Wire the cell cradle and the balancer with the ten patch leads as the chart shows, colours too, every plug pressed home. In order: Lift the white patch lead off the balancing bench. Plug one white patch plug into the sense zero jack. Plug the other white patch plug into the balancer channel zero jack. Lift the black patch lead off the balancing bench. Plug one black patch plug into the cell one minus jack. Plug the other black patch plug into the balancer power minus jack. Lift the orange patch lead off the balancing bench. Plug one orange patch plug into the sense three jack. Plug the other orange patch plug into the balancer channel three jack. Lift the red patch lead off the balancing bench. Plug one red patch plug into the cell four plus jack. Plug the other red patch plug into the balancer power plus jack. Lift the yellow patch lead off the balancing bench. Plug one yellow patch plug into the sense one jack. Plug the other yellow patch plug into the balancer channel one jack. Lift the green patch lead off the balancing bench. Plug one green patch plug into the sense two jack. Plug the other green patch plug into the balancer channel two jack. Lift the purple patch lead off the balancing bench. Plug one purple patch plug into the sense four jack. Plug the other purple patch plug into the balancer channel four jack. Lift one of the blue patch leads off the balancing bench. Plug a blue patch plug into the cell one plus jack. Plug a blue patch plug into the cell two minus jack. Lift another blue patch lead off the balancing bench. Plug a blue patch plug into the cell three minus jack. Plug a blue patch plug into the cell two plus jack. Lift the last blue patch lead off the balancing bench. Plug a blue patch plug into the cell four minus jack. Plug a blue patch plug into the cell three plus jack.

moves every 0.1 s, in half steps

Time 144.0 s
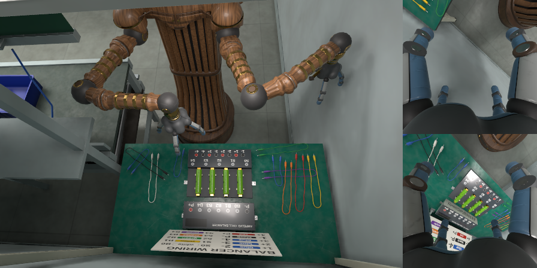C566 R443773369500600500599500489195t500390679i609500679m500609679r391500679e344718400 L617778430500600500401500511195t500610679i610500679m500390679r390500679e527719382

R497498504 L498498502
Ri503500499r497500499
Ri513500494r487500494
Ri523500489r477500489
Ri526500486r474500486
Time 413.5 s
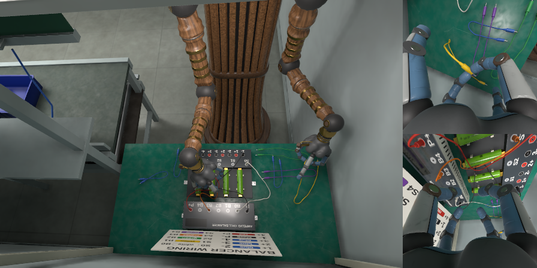C566 R479805316527595484588482544060t500460679i540500679m500540679r460500679e475769423 L598820337476590463419503559005t500515661i615500677m500491659r384500677e586777462

R571510573497530484500e476534597 L458444466472526505500
R573508573495532484500 L458446466472524503500
R573508573495532484500 L456446466472522503500
R573510571495530484500 L457444468470522501500
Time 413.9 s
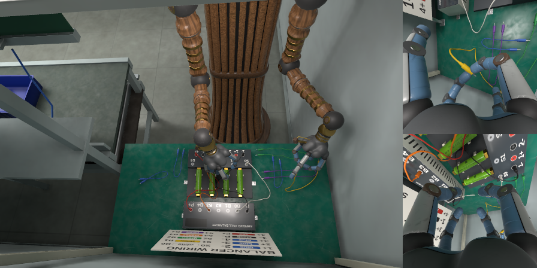C566 R496807331531591473594474522060t500460679i540500679m500540679r460500679e467776446 L588807328466580450431515571005t500515661i615500677m500491659r384500677e586777461

R571510569497530484500 L459444468470522501500
R567508567497528484500 L458446466470522501500
R557506556495522488500 L458446464468520499500
R542506542498516490500 L458446466468520499500
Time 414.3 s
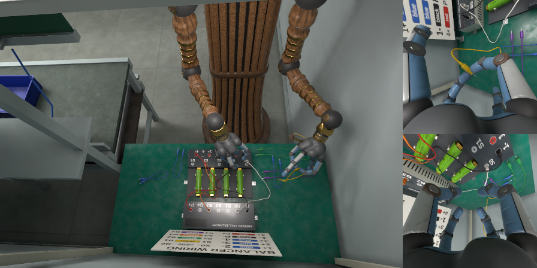C566 R510809343533587464594467504060t500460679i540500679m500540679r460500679e454777462 L579795320457567439444533576005t500515661i615500677m500491659r384500677e585777460

R521504523500508494500 L458446466468518497500
R506500508 L458446466466516498500
L459446468466516498500
L461446470466516498500
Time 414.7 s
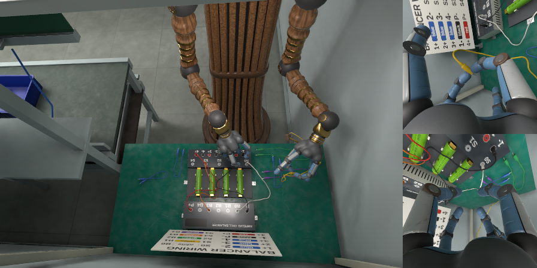C566 R512809345533587463594465502060t500460679i540500679m500540679r460500679e452777465 L569782312450552431455553572005t500515661i615500677m500491659r384500677e585777458

L465444474466514496500
L471444477464512496500
L475444481464512496500
L477446485464512494500
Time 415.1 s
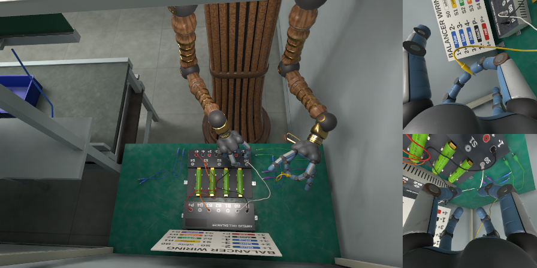C566 R512809345533587463594465502060t500460679i540500679m500540679r460500679e452777465 L563769306444534424465573559005t500515661i615500677m500491659r384500677e585777457

L481446489464510494500
L486446491464508494500
L488444493466508494500
L488440493466506492500
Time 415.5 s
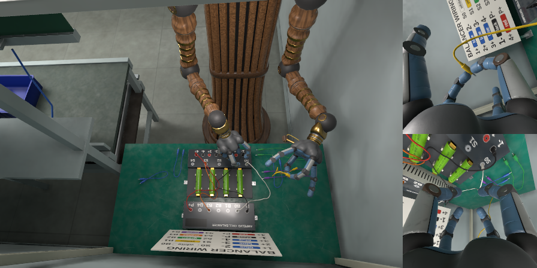C566 R512809345533587463594465502060t500460679i540500679m500540679r460500679e452777465 L559756303440517421473588539005t500515661i615500677m500491659r384500677e585777456

L490436494465506488500
L492436496467506483500
L492434496469504483500
L494436496469502483500
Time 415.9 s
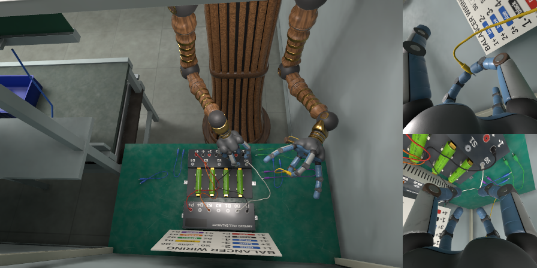C566 R512809345533587463594465502060t500460679i540500679m500540679r460500679e452777465 L558742302439505421486598517005t500515661i615500677m500491659r384500677e584777453

L494446498475502485500
L496460500483502489500
L498478502490500494500
hold
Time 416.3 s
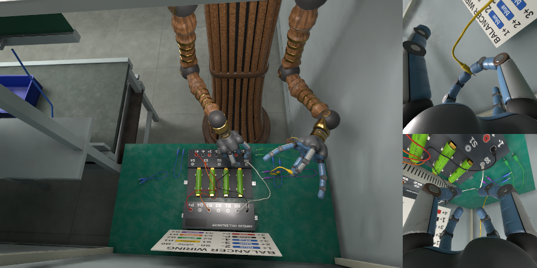C566 R512809345533587463594465502060t500460679i540500679m500540679r460500679e452777465 L557735301439500421493600505005t500515661i615500677m500491659r384500677e584777450

hold
L498498502
hold
hold
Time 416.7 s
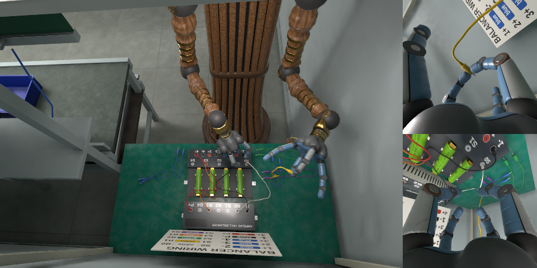C566 R512809345533587463594465502060t500460679i540500679m500540679r460500679e452777465 L557735301439500421493600505005t500515661i615500677m500491659r384500677e584777451

R496500502
hold
hold
hold
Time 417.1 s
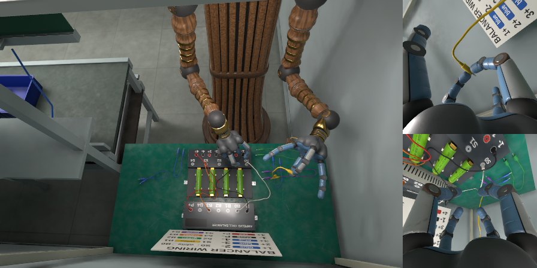C566 R511809345533587463594465502060t500460679i540500679m500540679r460500679e452777465 L557735301439500421493600505005t500515661i615500677m500491659r384500677e584777451

hold
hold
hold
hold
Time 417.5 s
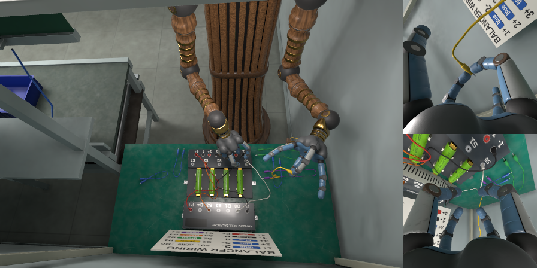C566 R511809345533587463594465502060t500460679i540500679m500540679r460500679e452777465 L557735301439500421493600505005t500515661i615500677m500491659r384500677e584777451

hold
L515494519
L532490539
L544486552
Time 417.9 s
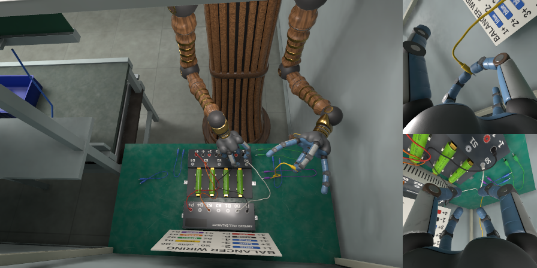C566 R511809345533587463594465502060t500460679i540500679m500540679r460500679e452777465 L562733306439500421493600506005t500515661i615500677m500491659r384500677e585777454

L555486560
L555486562
L555486562
L553484558
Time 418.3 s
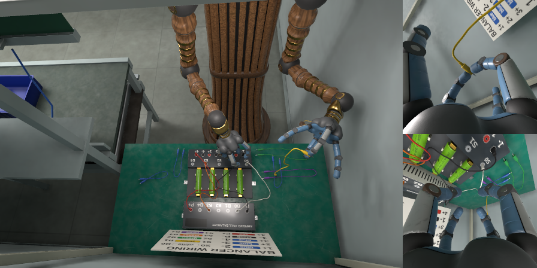C566 R511809345533587463594465502060t500460679i540500679m500540679r460500679e452777465 L575730320439500421493600506005t500515661i615500677m500491659r384500677e586777462

R502500502 L548482552
R520502503 L532478537
R542506506 L515472521
R564510509 L506468510
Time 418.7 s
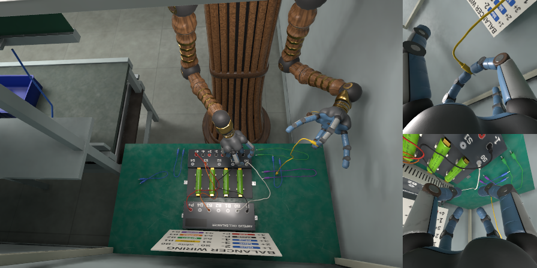C566 R518811346533587463594465502060t500460679i540500679m500540679r460500679e453777464 L581725326439500421493600506005t500515661i615500677m500491659r384500677e586777465

R585512512 L502464504
R593514514 L500456502
R595514514 L500446502
R595512516 L498430502
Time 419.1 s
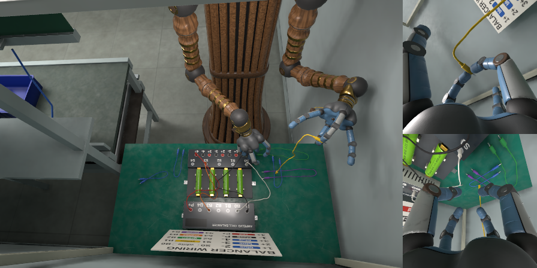C566 R539814348533587463594465502060t500460679i540500679m500540679r460500679e459777460 L581715326439500421493600506005t500515661i615500677m500491659r384500677e586777458

R587512516 L498412502
R571510513 L496406502
R550506508498500498500 L496408502
R524504505 L496422504
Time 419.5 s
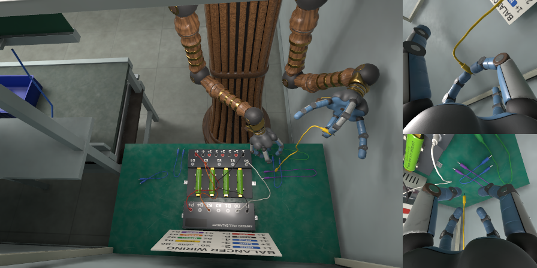C566 R554816350533587463594465502060t500460679i540500679m500540679r460500679e466777456 L581695326439500421493600506005t500515661i615500677m500491659r384500677e587776439

L496442504
L496468504
R498496504 L496488504
hold
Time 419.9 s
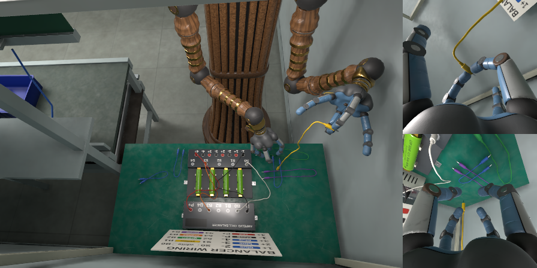C566 R554816350534586462594465502060t500460679i540500679m500540679r460500679e466777456 L581689326439500421493600505005t500515661i615500677m500491659r384500677e588774430

hold
hold
hold
hold
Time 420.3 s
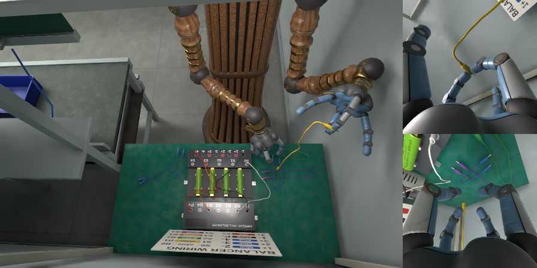C566 R554816350534586462593465502060t500460679i540500679m500540679r460500679e466777456 L581689326439500421493600505005t500515661i615500677m500491659r384500677e588774430

L494498504
hold
hold
hold
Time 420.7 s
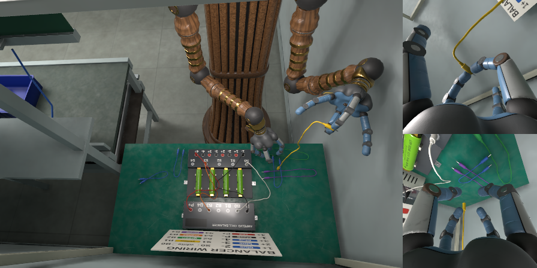C566 R554816350534586462593465502060t500460679i540500679m500540679r460500679e466777456 L581689326439500421493600505005t500515661i615500677m500491659r384500677e588774430

hold
R497508482494500496500t500502500i498500500m500498500r502500500
R498516462488500493500i497500499m500497499r503500499
R508514456488500495500t500505498i491500497m500491497r509500497
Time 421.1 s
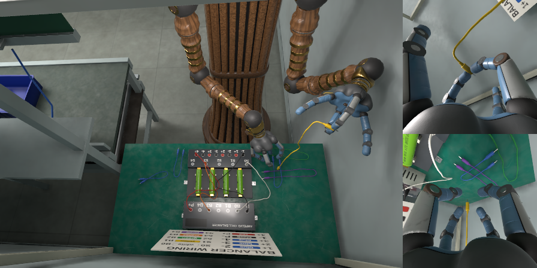C566 R554819344536583458592462504056t500462679i538500679m500538679r462500679e466777456 L581689326439500421493600505005t500515661i615500677m500491659r384500677e588774430

R518508455492500496500t500504500i496500500m500496500r504500500
R526502459494500496500t500504499i495500499m500495499r505500499 L498498502
R528498465t500499501i501500501m500502501r498500501
R525496473t500503501i497500501m500497501r503500501
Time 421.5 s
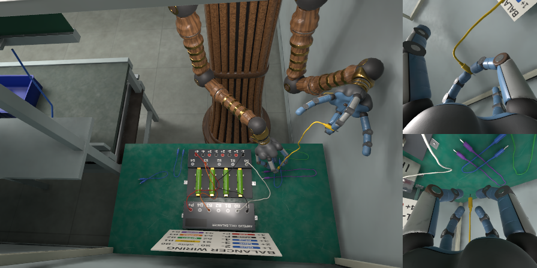C566 R561819335538581455592461506049t500465678i533500678m500533678r467500678e472776451 L581689326439500421493600505005t500515661i615500677m500491659r384500677e588774430

R519496481t500503501
R508498492t500505500i496500500
Rt500503498i495500498m500496498r504500498
Rt500507497i489500496m500490496r510500496
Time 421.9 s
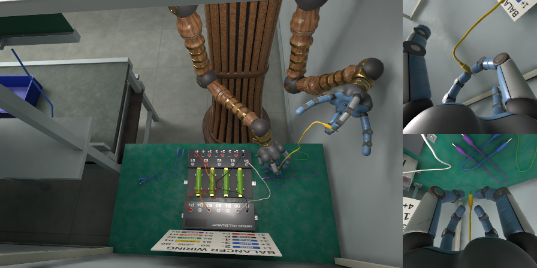C566 R562819333538581455592461506040t500470678i529500678m500529678r471500678e475776448 L581689326439500421493600505005t500515661i615500677m500491659r384500677e588774430

Rt500504500i496500500m500495500r505500500
Rt500501502m500498502r502500502
Rt500501502i500500502m500500502r500500502
Rt500504501i497500501m500496501r504500501
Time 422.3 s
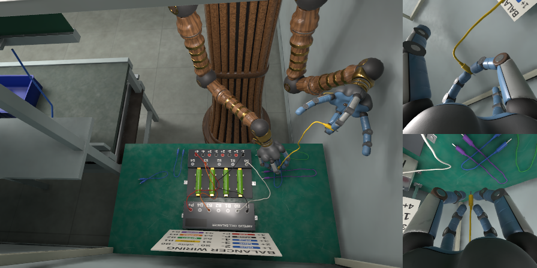C566 R562819333538581455592461506032t500474679i525500679m500525679r475500679e475776448 L581689326439500421493600505005t500515661i615500677m500491659r384500677e588774430

Rt500505500m500495500r505500500
Rt500505500i495500500m500495500r505500500
Rt500506500i495500500m500494500r506500500
Rt500505500i495500500m500494500r506500500
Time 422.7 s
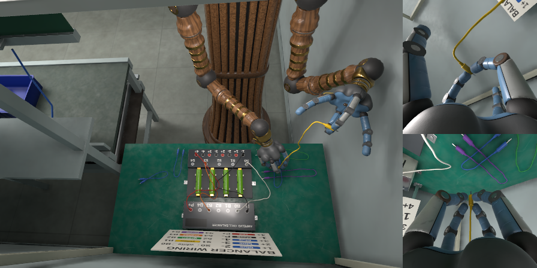C566 R562819333538581455592461506019t500481679i520500679m500519679r481500679e475776448 L581689326439500421493600505005t500515661i615500677m500491659r384500677e588774430

Rt500506500i495500500m500494500r506500500
Rt500506500i495500500m500494500r506500500
Rt500506500i494500500m500494500r506500500
Rt500501499i497500499m500498499r507500499
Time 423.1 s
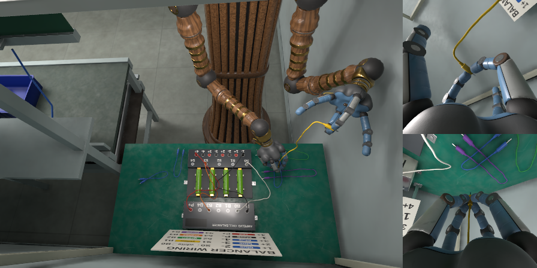C566 R562819333538581455592461506010t500486680i516500680m500515681r486500680e475776448 L581689326439500421493600505005t500515661i615500677m500491659r384500677e588774430

Rt500504497i495500497m500493496r506500496
Rt500509494i488500492m500487491r512500492
Rt500513493i482500489m500481489r517500489
Rt500513493i482500489m500481489r517500489
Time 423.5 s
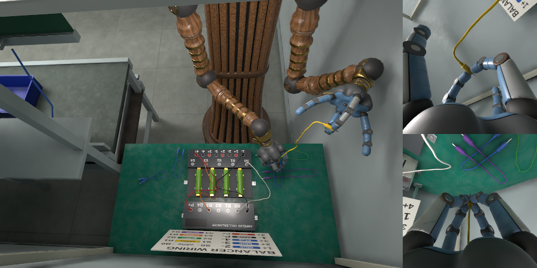C566 R562819333538581455592461506007t500487679i515500679m500513679r488500679e475776448 L581689326439500421493600505005t500515661i615500677m500491659r384500677e588774430

Rm500482490
hold
hold
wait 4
R498486502t500516490i477499485m500477485r521500486
